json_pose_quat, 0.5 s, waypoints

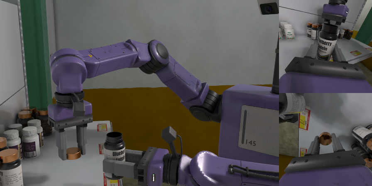R 599 -375 1179, 0 0 -100, 96 -29 0, 40. L 577 -258 1180, 35 -94 0, -94 -35 0, 47. Camera 1013 134 1475, -79 -57 -22, -59 81 1
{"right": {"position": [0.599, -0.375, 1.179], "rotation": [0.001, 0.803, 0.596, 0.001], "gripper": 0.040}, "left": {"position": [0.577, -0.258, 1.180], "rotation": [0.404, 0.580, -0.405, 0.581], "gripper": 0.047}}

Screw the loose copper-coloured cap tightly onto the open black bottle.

{"right": {"position": [0.585, -0.304, 1.278], "rotation": [0.002, 0.668, 0.744, -0.002], "gripper": 0.030}, "left": {"position": [0.576, -0.258, 1.180], "rotation": [0.404, 0.579, -0.404, 0.581], "gripper": 0.039}}
